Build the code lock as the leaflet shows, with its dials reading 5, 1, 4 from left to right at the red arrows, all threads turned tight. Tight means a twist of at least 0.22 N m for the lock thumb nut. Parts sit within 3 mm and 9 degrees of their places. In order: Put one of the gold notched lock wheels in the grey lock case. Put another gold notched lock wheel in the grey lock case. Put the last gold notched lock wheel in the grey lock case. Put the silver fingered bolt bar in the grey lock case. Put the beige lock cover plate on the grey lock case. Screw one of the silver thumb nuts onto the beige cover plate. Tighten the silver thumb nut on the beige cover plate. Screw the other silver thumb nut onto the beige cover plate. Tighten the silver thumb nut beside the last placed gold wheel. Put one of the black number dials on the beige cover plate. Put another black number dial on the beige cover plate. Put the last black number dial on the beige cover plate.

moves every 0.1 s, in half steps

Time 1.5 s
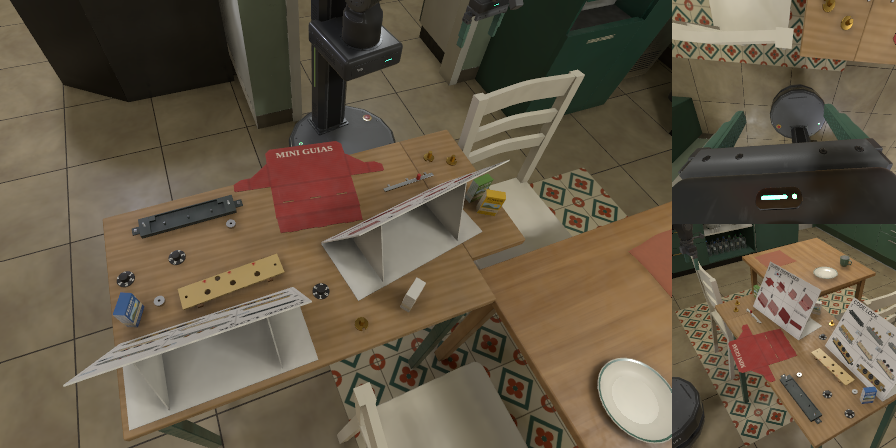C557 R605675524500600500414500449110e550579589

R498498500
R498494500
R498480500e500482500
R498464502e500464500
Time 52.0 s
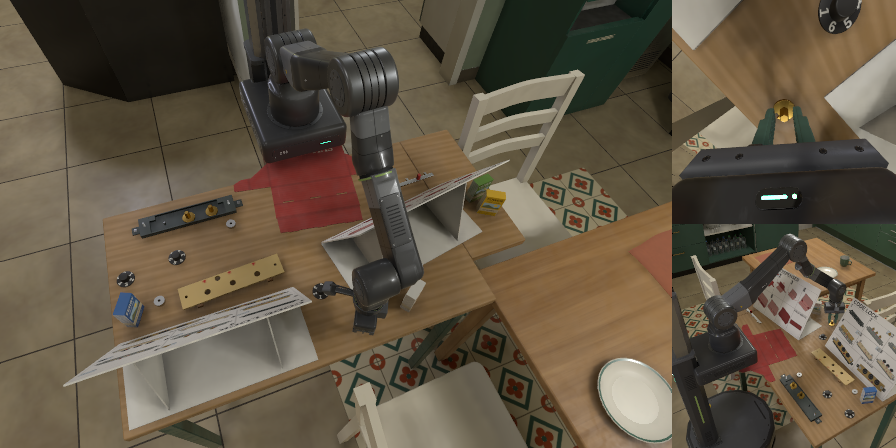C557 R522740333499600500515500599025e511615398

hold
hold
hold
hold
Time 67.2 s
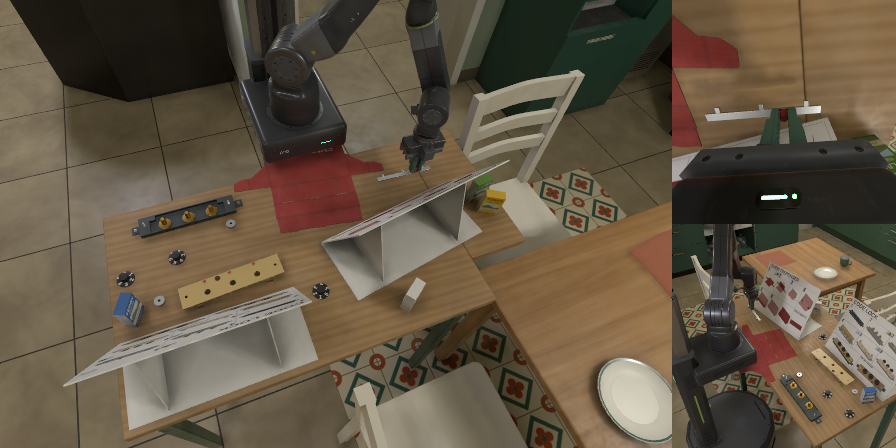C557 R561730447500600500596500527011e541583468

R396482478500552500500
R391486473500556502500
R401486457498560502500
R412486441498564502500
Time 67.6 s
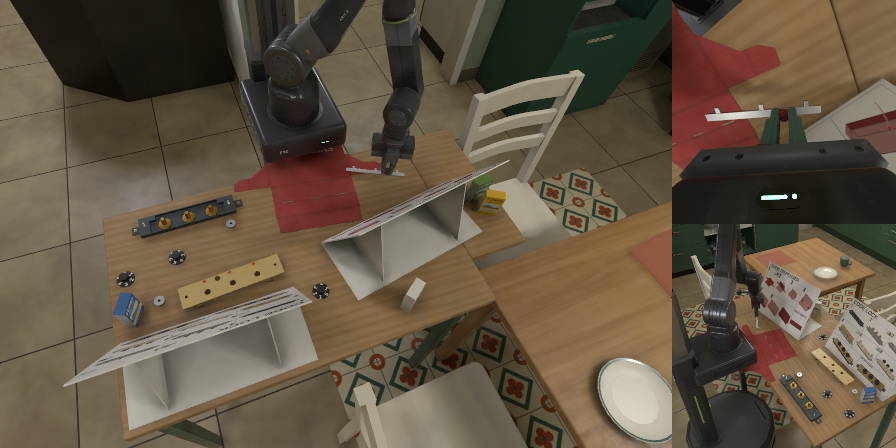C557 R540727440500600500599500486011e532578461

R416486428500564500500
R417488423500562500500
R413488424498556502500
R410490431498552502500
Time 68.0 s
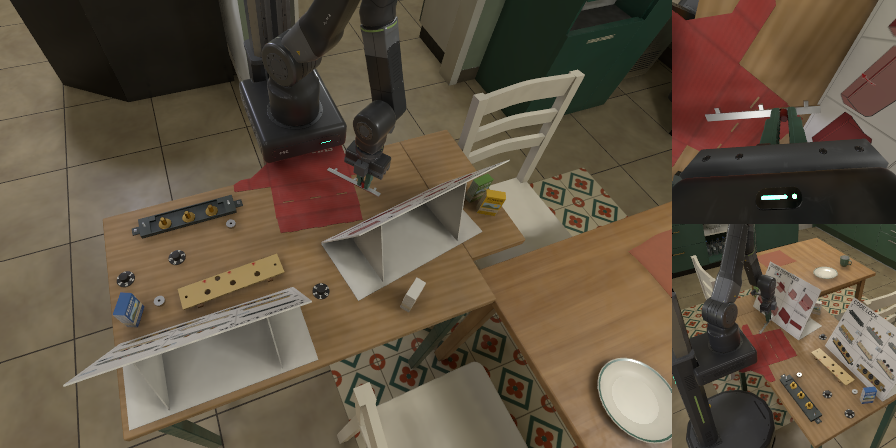C557 R522724425500600501583500444011e520576447

R404490438498548500500
R401490445498546500500
R396490454498544502500
R394490462500542502500
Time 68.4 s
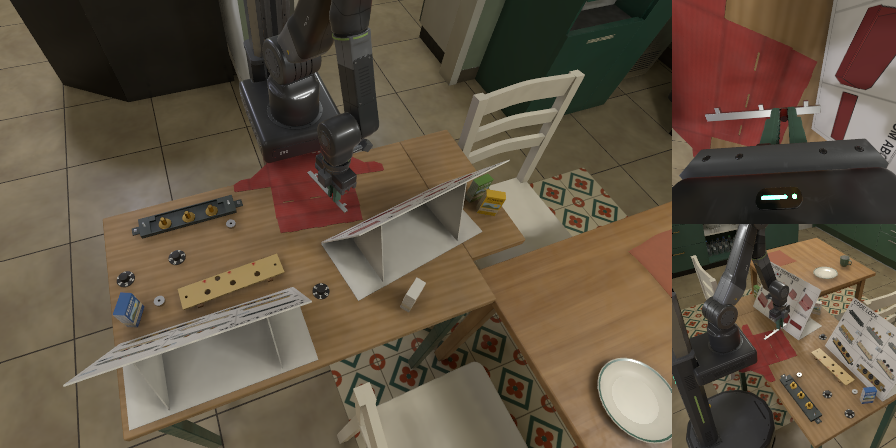C557 R501722413500600500558500419011e505574437

R391492471500542502500
R388494477498542502500
R386498488498542502500
R386500496500542502500
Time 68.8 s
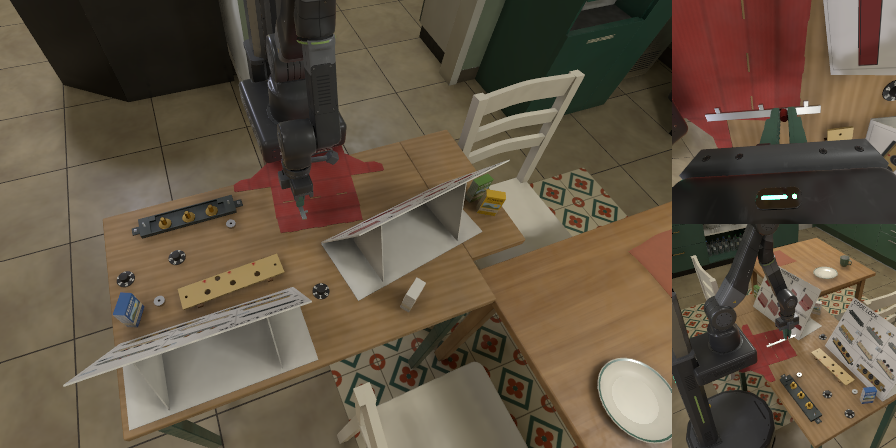C557 R477721409500600500530500405011e488574431

R387502506500546502500
R388504512500548502500
R388504522500550502500
R390504532500554502500
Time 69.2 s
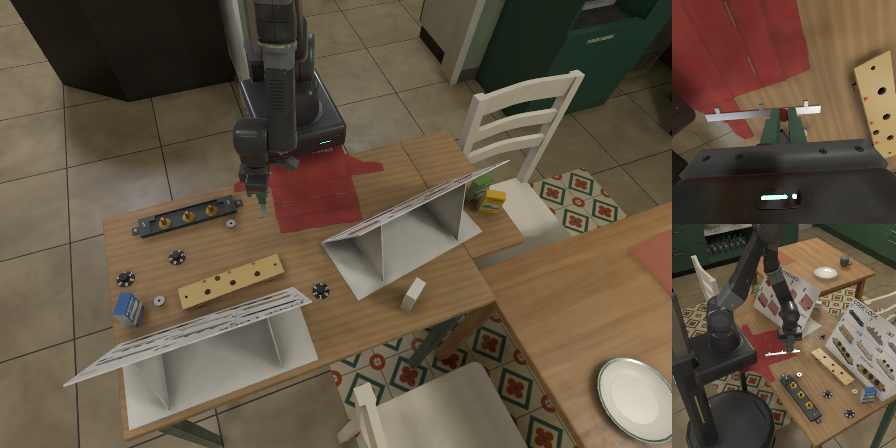C557 R453722411500600500495500400011e471574428

R393506539500562502500
R396506541500566502500
R393506517500564502500
R391506491500560502500
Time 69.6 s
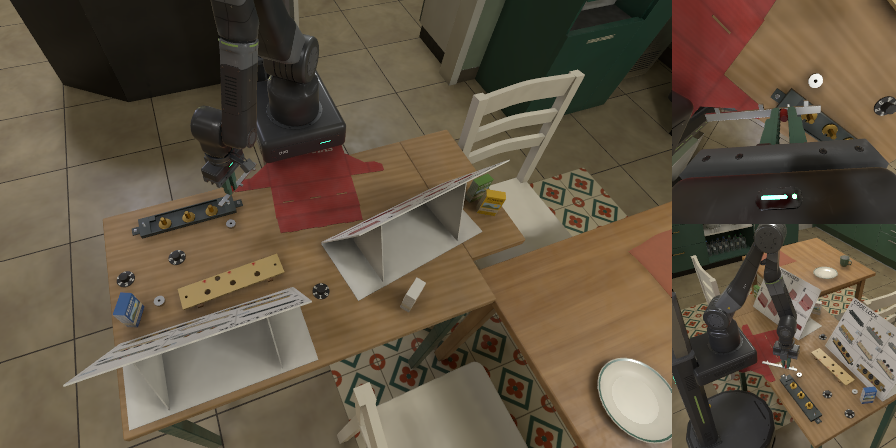C557 R431724418500600500450500413011e453576430

R388506477500558502500
R390504475500558502500
R390504475500558502500
R394510474500554502500
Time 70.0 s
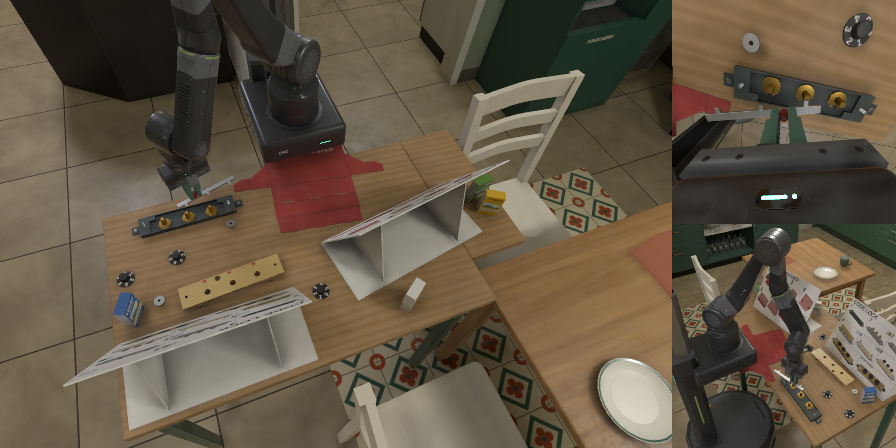C557 R407725413500600500418500442011e438580430

R413530481500544500500
R439548487500532500500
R468550493500516502500
R491538497
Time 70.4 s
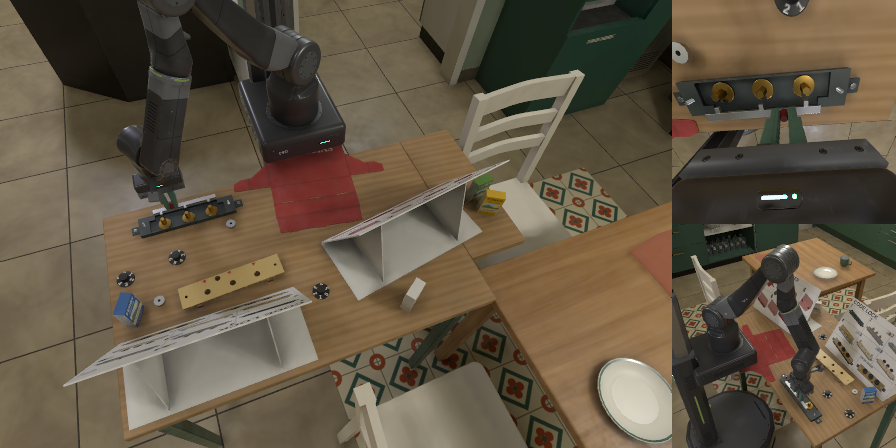C557 R393732410500600500407501464011e426590425

R502520500
hold
hold
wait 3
R504498501
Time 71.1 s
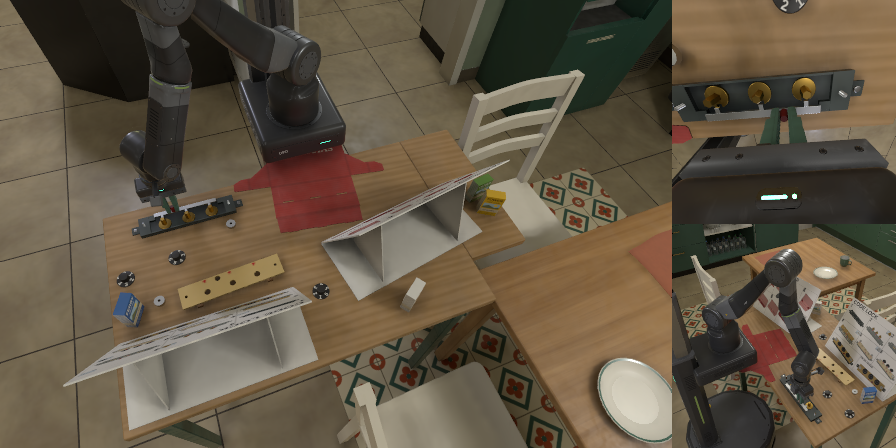C557 R393736410499600500407500464011e425592424

R505498503
hold
hold
hold
R502500500500502500500
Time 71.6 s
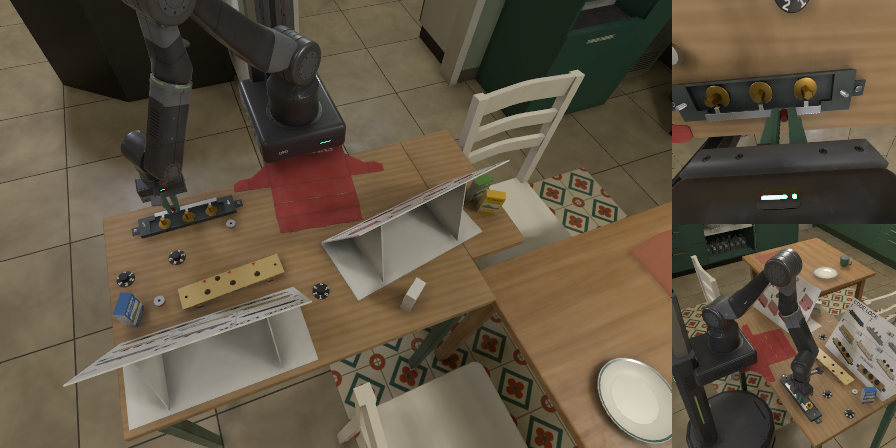C557 R394736410499600500407500464011e425591424

R502502498
R500506498
R500508500
R500506502
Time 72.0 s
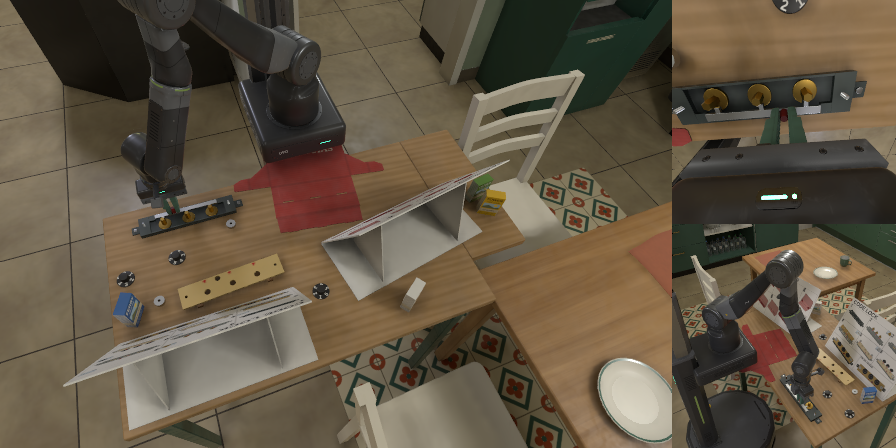C557 R393737410500600500406500465011e425593423

R500502502
R502504502
R503504504500500500500
R502508502
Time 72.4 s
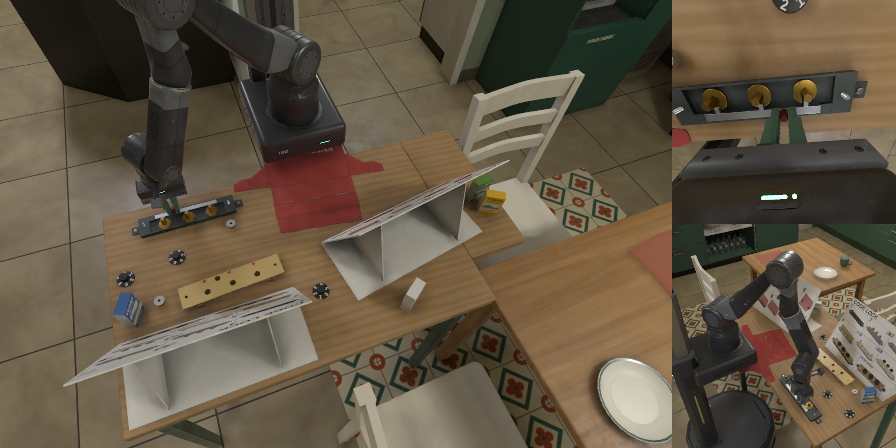C557 R393738410500600500407500465011e424593423

R502510502
hold
hold
hold
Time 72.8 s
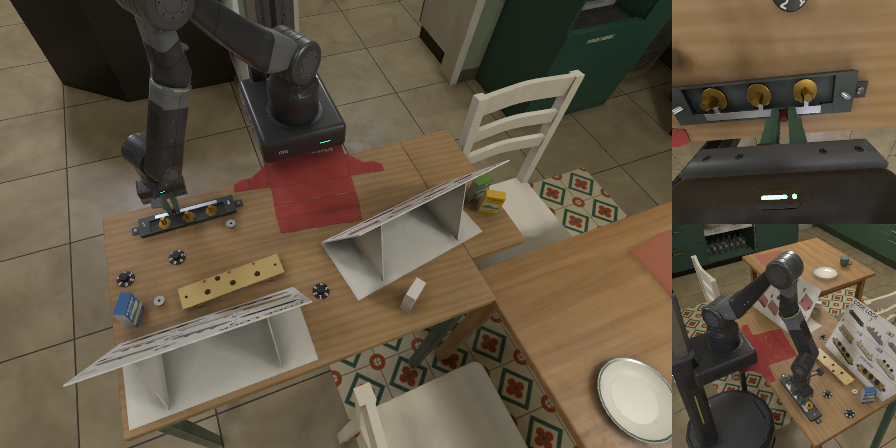C557 R393738410500600500407500465011e424593423

R502500502
R502494502
R502488502
R502484500
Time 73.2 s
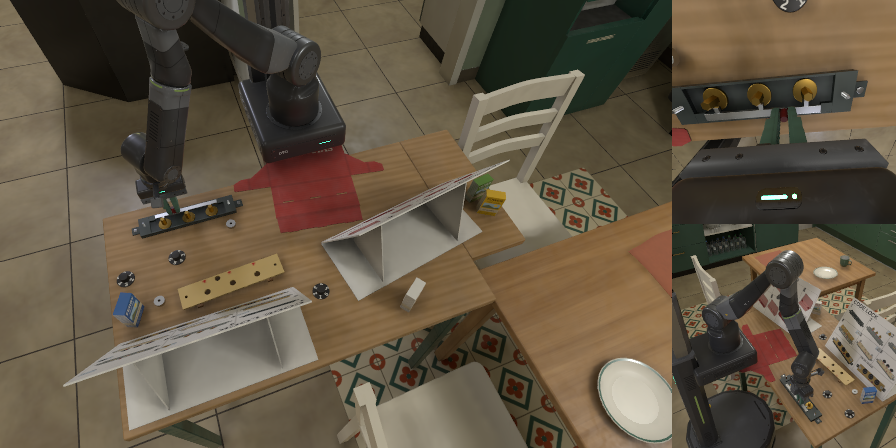C557 R393738410500600500407500465011e425592423

R502488500
hold
hold
R501502504
